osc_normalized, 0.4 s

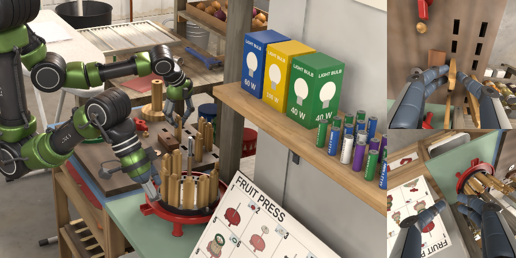R 330 -478 1032, 48 22 -85, 13 94 31, 22, tips 0 -20 145, 12 19 147, -12 19 146. L 639 54 897, -4 0 -100, 100 6 -4, 11, tips 0 15 145, 12 -13 147, -12 -13 146. Base. Camera -115 -1528 1773, 41 79 -46, 90 -44 3

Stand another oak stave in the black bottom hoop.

[0.000, 0.000, 0.000, 0.000, 0.000, 0.000, 0.66, 0.000, 0.000, 0.000, 0.000, 0.000, 0.000, 0.000, 0.000, 0.000, -0.086, -0.143, 0.364, 0.000, 0.007, -0.088, 1.00, 0.000, -0.123, -0.061, 0.000, 0.095, -0.044, 0.000, 0.093, -0.045, 0.000, 0.000, 0.000]
